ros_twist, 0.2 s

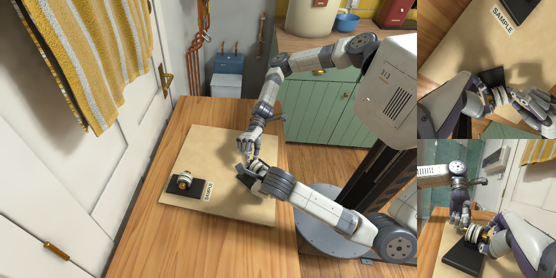R 541 -32 60, 19 68 -71, 73 39 56, 16, tips 15 25 124, 15 69 125, 7 43 71, -10 40 62, -22 39 57. L 522 27 59, -44 -82 -36, -38 -20 90, 16, tips 15 -25 125, 15 -68 126, 7 -43 72, -10 -41 64, -21 -39 57. Camera 779 467 730, -11 -69 -71, -98 20 -4

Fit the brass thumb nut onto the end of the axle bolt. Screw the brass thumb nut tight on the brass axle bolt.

right_twist: {linear: {x: 0.002, y: -0.001, z: -0.001}, angular: {x: 0.00, y: -0.01, z: 0.01}}
right_gripper: {position: 0.013}
right_thumb: {thumb_x: 0.005, thumb_y: 0.021, thumb_z: -0.003}
right_index: {index_x: 0.002, index_y: -0.011, index_z: -0.002}
right_middle: {middle_x: -0.002, middle_y: 0.000, middle_z: 0.007}
right_ring: {ring_x: 0.000, ring_y: 0.000, ring_z: 0.011}
right_little: {little_x: 0.000, little_y: 0.000, little_z: 0.005}
left_twist: {linear: {x: 0.000, y: 0.000, z: 0.000}, angular: {x: -0.01, y: 0.04, z: 0.00}}
left_gripper: {position: 0.016}
left_thumb: {thumb_x: 0.000, thumb_y: 0.000, thumb_z: 0.000}
left_index: {index_x: 0.000, index_y: 0.000, index_z: 0.000}
left_middle: {middle_x: 0.000, middle_y: 0.000, middle_z: 0.000}
left_ring: {ring_x: 0.000, ring_y: -0.001, ring_z: 0.006}
left_little: {little_x: 0.000, little_y: 0.001, little_z: 0.006}
